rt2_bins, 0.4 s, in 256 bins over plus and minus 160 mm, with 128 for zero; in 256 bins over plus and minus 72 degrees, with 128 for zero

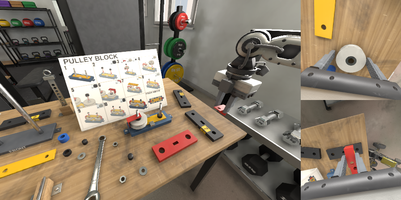R 438 -266 123, 0 0 -100, -91 -42 0, 25. L 180 470 13, 0 0 -100, -91 -42 0, 90. Base. Head 0 36. Camera 128 0 378, 81 0 -58, -1 -100 0

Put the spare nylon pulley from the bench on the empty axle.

0 128 128 128 128 128 128 253 128 128 131 128 128 128 104 128 128 128 128 128
